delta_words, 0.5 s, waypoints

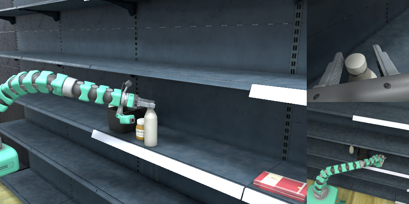R -7 329 1419, 98 20 5, 6 0 -100, 54. Camera 541, 0 22 98, 100 0 0

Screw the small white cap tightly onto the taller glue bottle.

R right 3 down 7 away 9 tipaway 1 ccw 34
